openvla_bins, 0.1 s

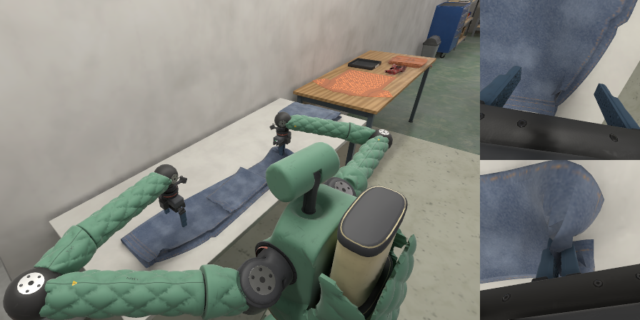R 241 -42 1634, 6 82 57, 66 -46 59, 6. L -264 232 1160, 4 83 56, 74 35 -57, 104. Base. Camera 955, -5 -83 -56

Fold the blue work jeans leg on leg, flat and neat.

125 124 122 129 129 127 7 128 128 128 128 128 128 242 128 128 128
